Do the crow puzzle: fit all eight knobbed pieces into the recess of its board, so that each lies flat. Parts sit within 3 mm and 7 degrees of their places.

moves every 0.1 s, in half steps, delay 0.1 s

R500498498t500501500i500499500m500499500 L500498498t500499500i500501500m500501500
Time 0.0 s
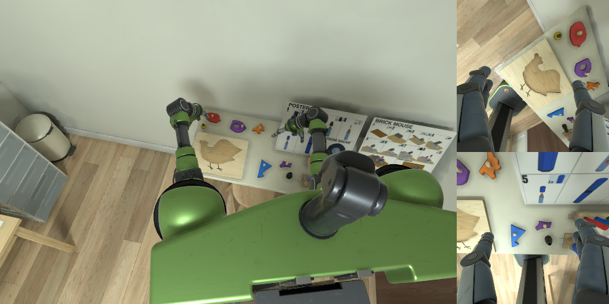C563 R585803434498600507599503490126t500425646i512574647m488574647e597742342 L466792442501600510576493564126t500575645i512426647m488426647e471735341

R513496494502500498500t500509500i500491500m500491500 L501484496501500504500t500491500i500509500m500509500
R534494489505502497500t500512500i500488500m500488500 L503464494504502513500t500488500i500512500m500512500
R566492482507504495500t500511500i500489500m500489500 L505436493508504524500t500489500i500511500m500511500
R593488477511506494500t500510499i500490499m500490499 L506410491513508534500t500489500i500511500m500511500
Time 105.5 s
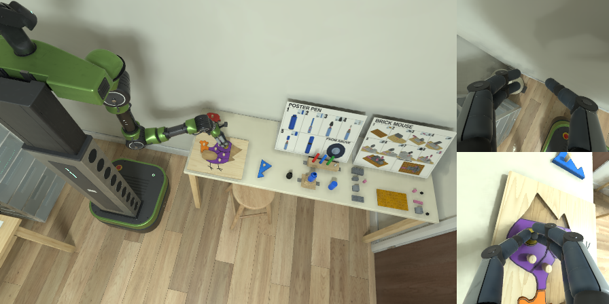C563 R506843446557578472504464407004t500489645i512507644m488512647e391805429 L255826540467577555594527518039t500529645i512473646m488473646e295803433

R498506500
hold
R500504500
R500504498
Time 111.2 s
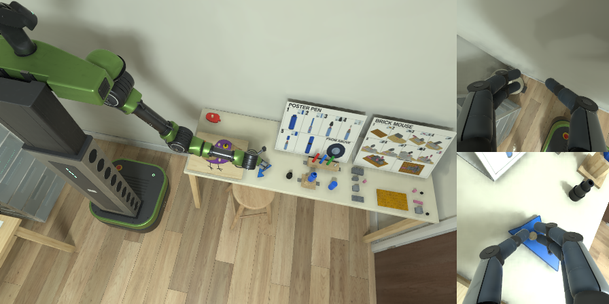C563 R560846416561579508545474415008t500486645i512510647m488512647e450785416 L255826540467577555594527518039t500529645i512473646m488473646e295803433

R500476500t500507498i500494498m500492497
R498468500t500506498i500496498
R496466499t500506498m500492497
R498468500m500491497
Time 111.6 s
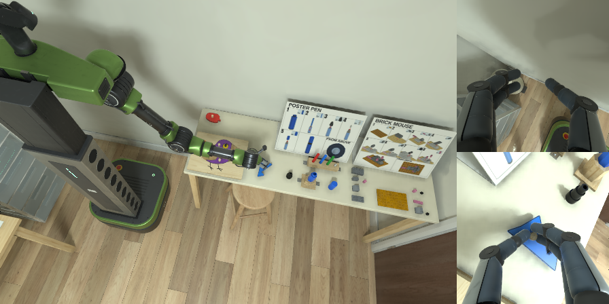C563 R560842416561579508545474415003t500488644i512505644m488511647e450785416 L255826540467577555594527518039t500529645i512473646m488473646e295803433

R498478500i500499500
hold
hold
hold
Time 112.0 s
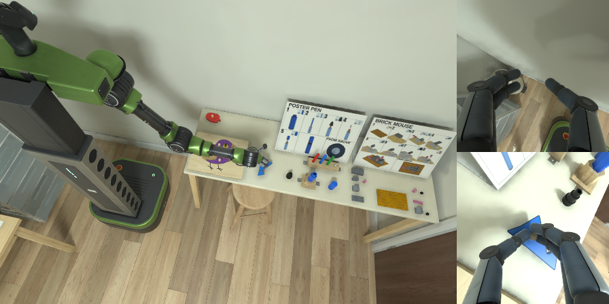C563 R560839416561579508545474415003t500488644i512504644m488511647e450786416 L255826540467577555594527518039t500529645i512473646m488473646e295803433

R485486506
R469476515498498500500
R445470530494496501500
R425468538492496501500
R407474548492496501500
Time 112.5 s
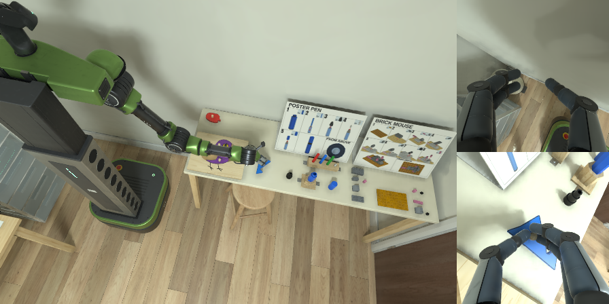C563 R556836419561579508546473415003t500488644i512503644m488511647e445789418 L255826540467577555594527518039t500529645i512473646m488473646e295803433

R398480554492494501500
R391488557490494500500
R391496557490494500500
R396504554490494500500
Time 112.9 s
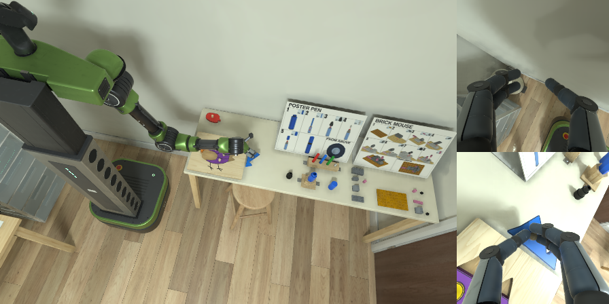C563 R539833428561579505549468419003t500488644i512503644m488511647e430798423 L255826540467577555594527518039t500529645i512473646m488473646e295803433

R405512549492494501500
R423522540494496501500m500490496
R440530531
R463532518498498500500
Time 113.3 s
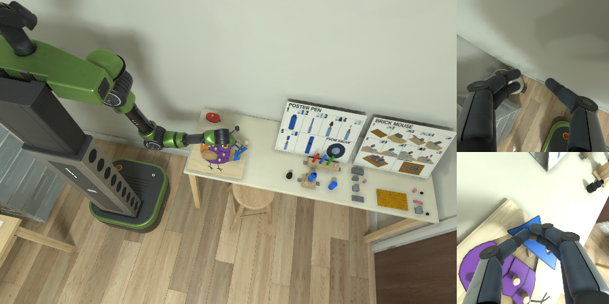C563 R523835436560580503551464422003t500488644i512503644m488511647e415803427 L255826540467577555594527518039t500529645i512473646m488473646e295803433

R480528509500498500500
R491518503
hold
R498502500
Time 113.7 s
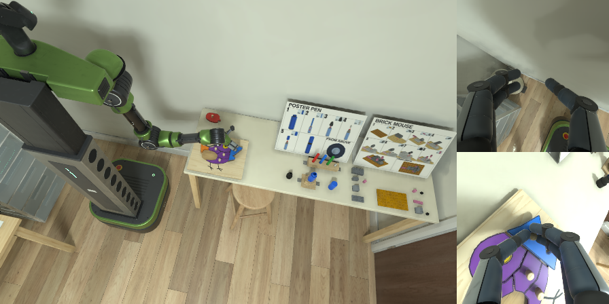C563 R518840439560580503552464423003t500488644i512503644m488511647e409804428 L255826540467577555594527518039t500529645i512473646m488473646e295803433

hold
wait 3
R498502500498500500500
R498504502
R498506502
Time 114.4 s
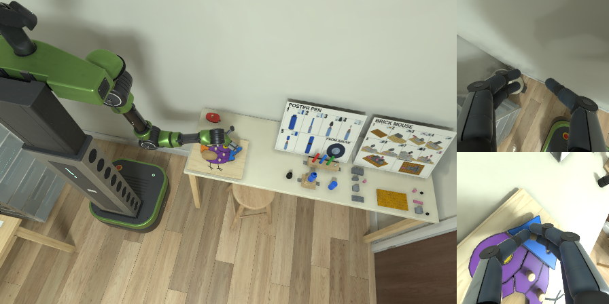C563 R518840439560580503552464423003t500488644i512503644m488511647e409804428 L255826540467577555594527518039t500529645i512473646m488473646e295803433

R498508500
R498510500
R498512498
R498510498
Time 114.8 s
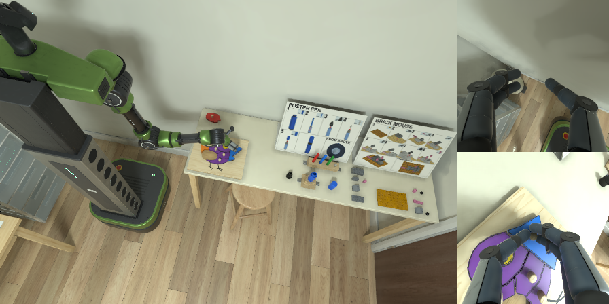C563 R518842439560580502552463423003t500488644i512503644m488511647e409804428 L255826540467577555594527518039t500529645i512473646m488473646e295803433

R498508500
R498504500
R496504499
hold
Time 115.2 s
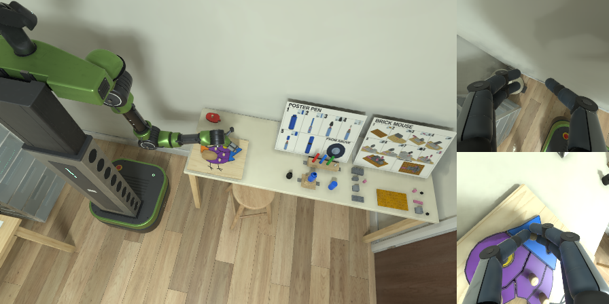C563 R518844439560580502552463423003t500488644i512503644m488511647e408804428 L255826540467577555594527518039t500529645i512473646m488473646e295803433

R498502500
Rt500505499m500489495
hold
R498500498
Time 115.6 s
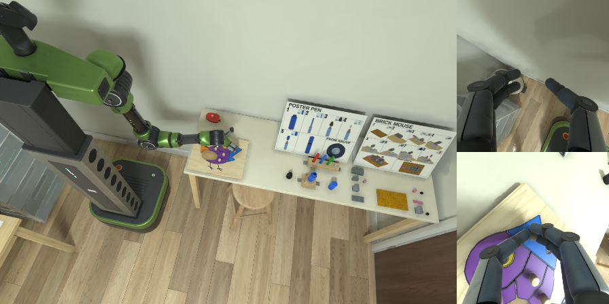C563 R518844439560580502552463423003t500488644i512503644m488511647e408804428 L255826540467577555594527518039t500529645i512473646m488473646e295803433

hold
hold
hold
hold
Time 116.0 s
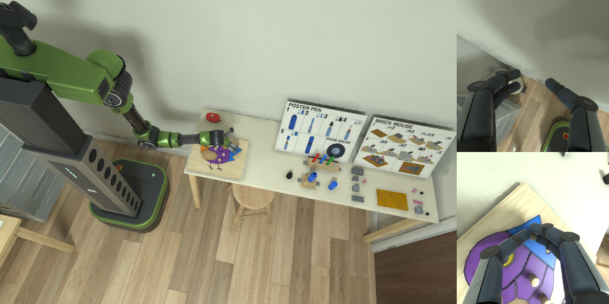C563 R518844439560580502552463423003t500488645i512503644m488510647e408804428 L255826540467577555594527518039t500529645i512473646m488473646e295803433

hold
hold
R500500498
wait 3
R500500500500502500500t500502499m500495498
R500500500500504500500t500499500m500499500
Rt500498500i500502500m500501500
R498496500t500497500i500503500m500503500
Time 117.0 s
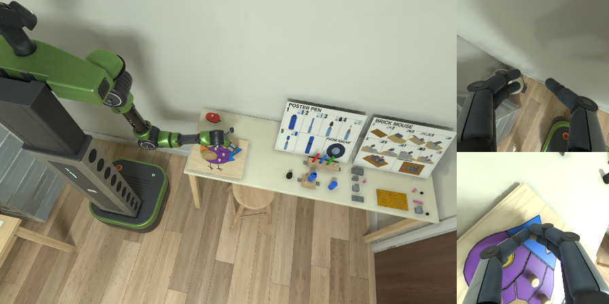C563 R518844439560580502551463422003t500487645i512503644m488511647e408804428 L255826540467577555594527518039t500529645i512473646m488473646e295803433

R495484503500498500500t500496500i500505500m500504499
R492468509500496500500t500491500i500512501m500509499
R479454531502492498500t500485501i500520502m500515500
R462450557504486499500t500489501i500518502
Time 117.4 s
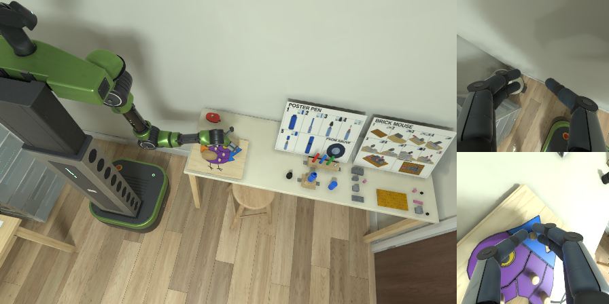C563 R518842440560580502551463423013t500482645i512509644m488516647e408804429 L255826540467577555594527518039t500529645i512473646m488473646e295803433

R448458585506482499500m500508500
R437470603508478499500t500498500i500506501
R431482612508478501500
R429490616510478502500
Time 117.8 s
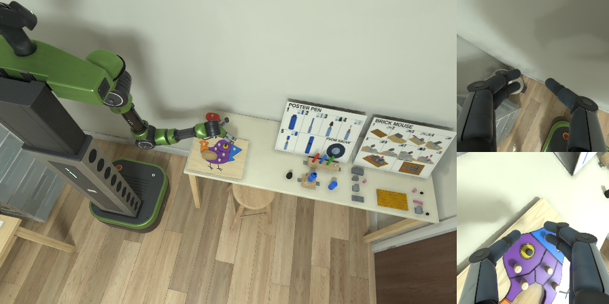C563 R510835453560579510558465427039t500471646i512526646m488528647e403805430 L255826540467577555594527518039t500529645i512473646m488473646e295803433

R429496616510476502500
R429502616510476502500
R431506612510476502500
R432510608510478502500
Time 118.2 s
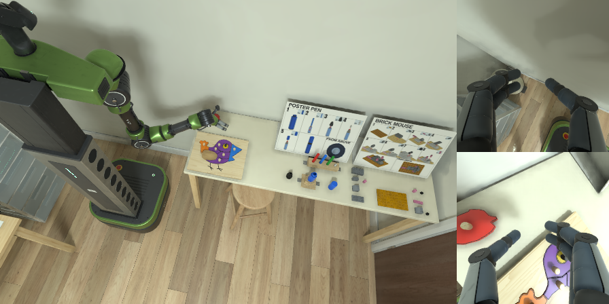C563 R498834473557579521568469433040t500471646i512527647m488528647e397805430 L255826540467577555594527518039t500529645i512473646m488473646e295803433

R440514596508480501500
R450518581508484501500
R464520559506486501500
R475520541
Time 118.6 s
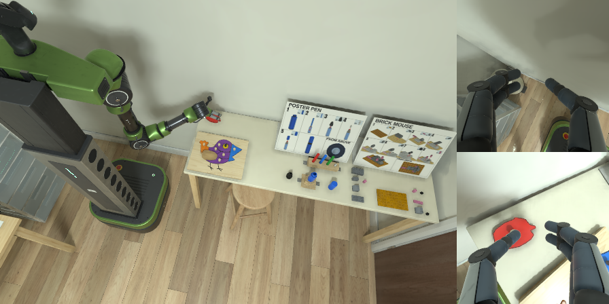C563 R488837491554578531575472441040t500471646i512527647m488528647e394805429 L255826540467577555594527518039t500529645i512473646m488473646e295803433

R487514520504494501500
hold
hold
R498498500
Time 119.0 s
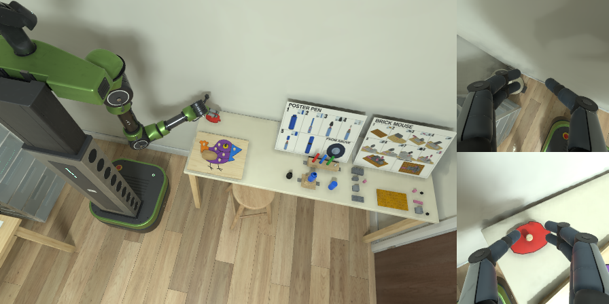C563 R485840496552578535578473443040t500471646i512527647m488528647e393805429 L255826540467577555594527518039t500529645i512473646m488473646e295803433

hold
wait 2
R498510500t500504500i500495500m500496500
R498522500500498500500t500505500m500495500
R496530499t500505500i500495500m500495500
